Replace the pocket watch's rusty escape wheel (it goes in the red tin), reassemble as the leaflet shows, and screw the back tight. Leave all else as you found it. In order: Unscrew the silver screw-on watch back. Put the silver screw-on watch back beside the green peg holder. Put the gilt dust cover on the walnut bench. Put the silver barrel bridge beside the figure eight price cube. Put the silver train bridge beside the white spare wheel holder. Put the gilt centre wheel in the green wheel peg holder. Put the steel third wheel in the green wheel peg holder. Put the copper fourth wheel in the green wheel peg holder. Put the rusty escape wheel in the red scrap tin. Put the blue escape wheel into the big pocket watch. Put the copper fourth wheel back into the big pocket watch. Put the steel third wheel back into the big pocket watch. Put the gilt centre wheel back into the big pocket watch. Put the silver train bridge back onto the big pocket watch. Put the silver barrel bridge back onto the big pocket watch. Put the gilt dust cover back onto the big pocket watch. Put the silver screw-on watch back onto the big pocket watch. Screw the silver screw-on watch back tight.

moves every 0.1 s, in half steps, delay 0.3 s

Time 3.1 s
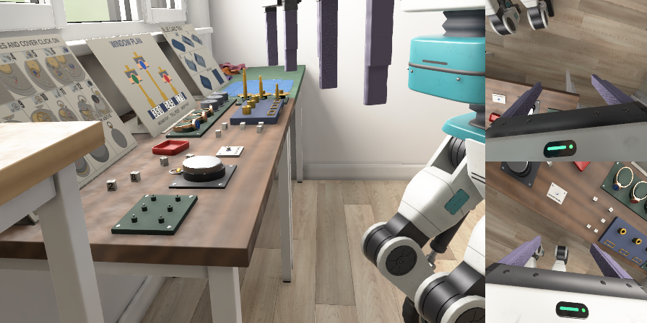C518 R520527498500600500480500598128e534471571 L533525393500600500520500402128e597469355

hold
B500500503
B500500511
B500500522
L501500498 B500500534
R501500498 B500500544
L501500498 B500500553
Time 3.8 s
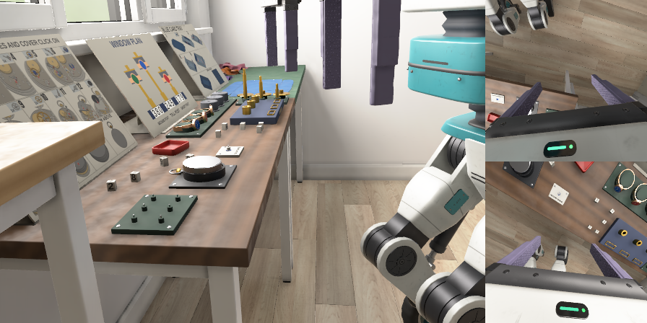C518 R520527496500600500478500597128e533471570 L535525391500600500522500403128e599469354

R499500497 B500500561
B500500567
L503500499 B500500572
B500500576
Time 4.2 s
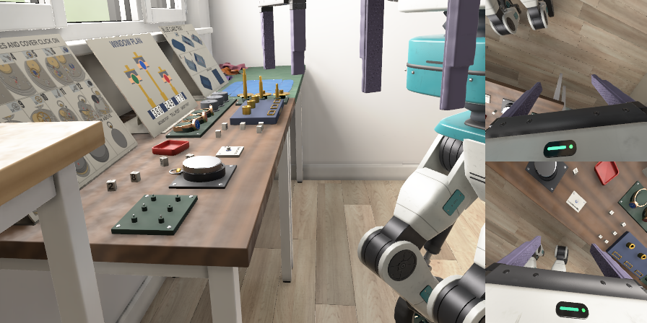C518 R520527480500600500464500593128e523471556 L550525379500600500536500407128e616469351

B500500578
B500500577
B500500576
B500500573
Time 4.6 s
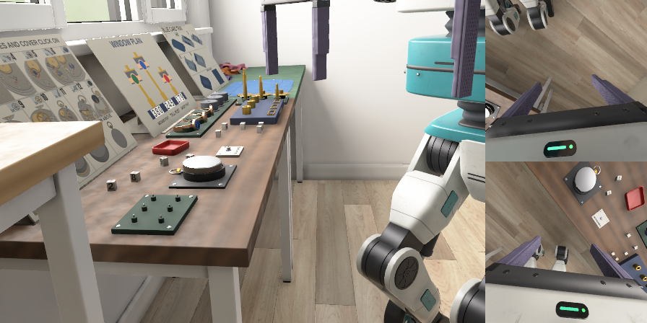C518 R524527455500600500444500583128e510471531 L576525363500600500556500417128e646469351

B500500568
B500500561
B500500553
L498500499 B500500544
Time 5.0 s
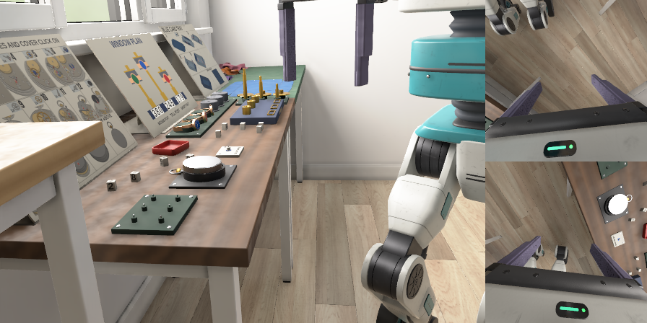C518 R534527432500600500427500568128e503471502 L605525354500600500573500432128e676469359

R499500502 B500500534
L497500501 B500500524
B500500513
R499500502 L497500501 B503500504
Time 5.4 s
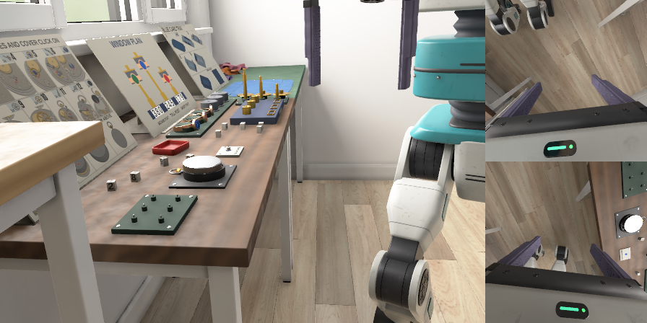C518 R543527418500600500417500556128e502471481 L625525352500600500583500444128e696469368

B513500499
B528500499
B541500500
B551500500
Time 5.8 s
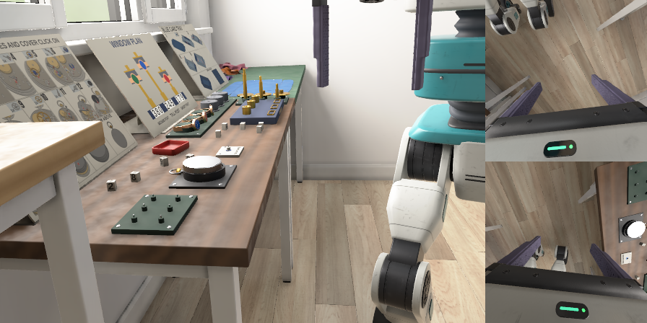C518 R545526415500600500415500553128e502471475 L629525352500600500585500447128e701469371

B557500500
B559500500
B557500500
B552500500
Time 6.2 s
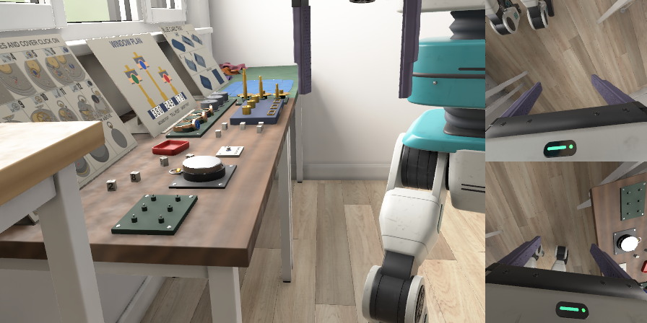C518 R534526399500600500416500553128e493471462 L619525335500600500585500447128e692469357

B542500500
B530500500
B516500500
B504500498
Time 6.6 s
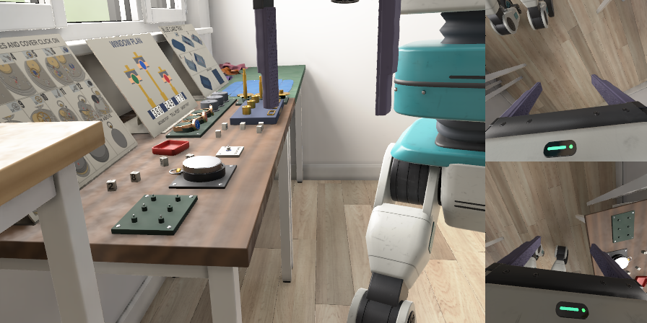C518 R521527378500600500415500553128e480471441 L606525315500600500585500447128e679469336

B498500492
B498500483
B500500474
B501500466
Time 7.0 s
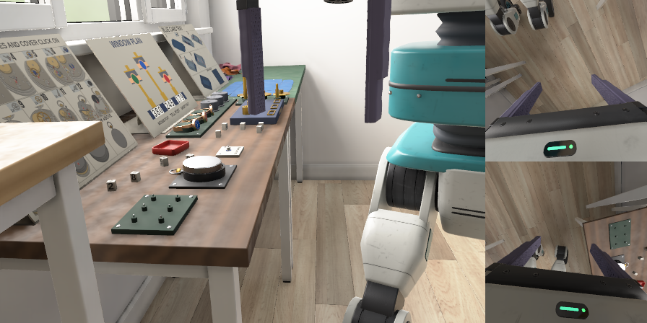C518 R518527373500600500416500554128e475471433 L602525310500600500584500446128e674469328

R499500502 L497500501 B501500457
B501500450
B500500443
B500500437
